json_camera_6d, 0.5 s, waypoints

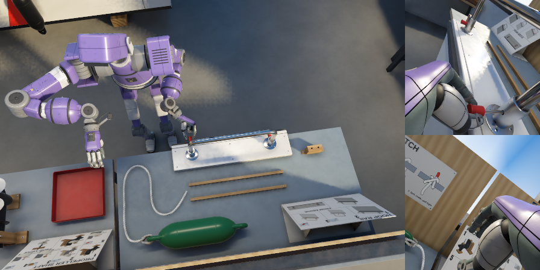R -450 114 1400, 10 83 55, 10 54 -83, 48, tips 15 15 124, 21 78 125, 4 78 125, -13 79 121. L -70 17 1747, 8 99 14, -98 10 -16, 5, tips 16 -32 124, 16 -60 125, 7 -45 63, -10 -43 56. Base. Camera 1689, -3 -37 -93
{"right": {"position": [-0.450, 0.114, 1.400], "rotation": [0.990, -0.140, 0.024, 0.097, 0.544, -0.833], "gripper": 0.048, "thumb": [0.015, 0.015, 0.124], "index": [0.021, 0.078, 0.125], "middle": [0.004, 0.078, 0.125], "ring": [-0.013, 0.079, 0.121]}, "left": {"position": [-0.070, 0.017, 1.747], "rotation": [0.168, 0.126, -0.978, -0.983, 0.102, -0.156], "gripper": 0.005, "thumb": [0.016, -0.032, 0.124], "index": [0.016, -0.060, 0.125], "middle": [0.007, -0.045, 0.063], "ring": [-0.010, -0.043, 0.056]}, "base": [0.000, 0.000, 0.000]}

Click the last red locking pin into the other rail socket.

{"right": {"position": [-0.450, 0.114, 1.400], "rotation": [0.990, -0.140, 0.024, 0.097, 0.544, -0.833], "gripper": 0.048, "thumb": [0.015, 0.016, 0.124], "index": [0.021, 0.078, 0.125], "middle": [0.004, 0.078, 0.125], "ring": [-0.013, 0.079, 0.121]}, "left": {"position": [-0.069, 0.027, 1.743], "rotation": [0.168, 0.125, -0.978, -0.982, 0.102, -0.156], "gripper": 0.000, "thumb": [0.017, -0.043, 0.121], "index": [0.018, -0.048, 0.122], "middle": [0.007, -0.045, 0.063], "ring": [-0.010, -0.043, 0.056]}, "base": [0.000, 0.000, 0.000]}
